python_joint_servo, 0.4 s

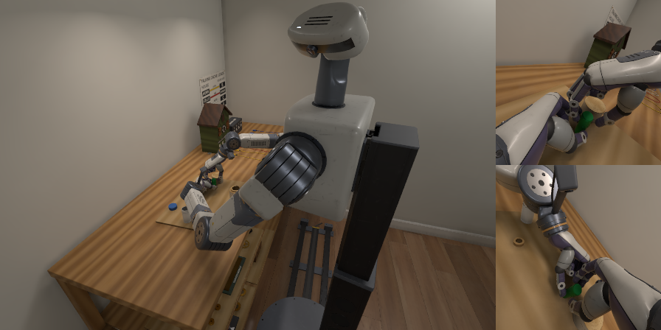R joints 36 39 -47 96 49 -59 2, 571 -162 62, -1 -1 -100, 79 61 -1, 29, tips 15 26 124, 24 70 126, 6 69 125, -10 41 61, -22 41 55. L joints 35 2 -47 58 77 -35 7, 575 -155 29, -28 -77 -57, -94 34 0, 7, tips 15 -31 124, 15 -61 125, 7 -45 62, -10 -43 56, -22 -42 51. Torso joints 814. Base. Camera -70 616 711, 43 -75 -50, -87 -49 -1
right.servo_j([0.624, 0.673, -0.813, 1.675, 0.864, -1.037, 0.032])
right.gripper.move(0.029)
right.move_thumb(0.015, 0.026, 0.124)
right.move_index(0.024, 0.070, 0.126)
right.move_middle(0.006, 0.069, 0.125)
right.move_ring(-0.010, 0.041, 0.061)
right.move_little(-0.022, 0.041, 0.055)
left.servo_j([0.613, 0.033, -0.813, 1.008, 1.349, -0.616, 0.116])
left.gripper.move(0.007)
left.move_thumb(0.015, -0.031, 0.124)
left.move_index(0.015, -0.061, 0.125)
left.move_middle(0.007, -0.045, 0.062)
left.move_ring(-0.010, -0.043, 0.056)
left.move_little(-0.022, -0.042, 0.051)
torso.move(0.814)
base.move(0.000, 0.000, 0.000)

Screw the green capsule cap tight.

right.servo_j([0.825, 0.601, -0.894, 1.310, 1.504, -1.249, -1.086])
right.move_thumb(0.015, 0.025, 0.125)
right.move_index(0.024, 0.069, 0.125)
right.move_middle(0.005, 0.069, 0.125)
right.move_ring(-0.010, 0.041, 0.064)
right.move_little(-0.021, 0.039, 0.058)
left.servo_j([0.613, 0.032, -0.812, 1.007, 1.350, -0.616, 0.115])
left.gripper.move(0.000)
left.move_thumb(0.016, -0.037, 0.123)
left.move_index(0.016, -0.055, 0.123)
left.move_middle(0.007, -0.046, 0.062)
left.move_ring(-0.011, -0.043, 0.056)
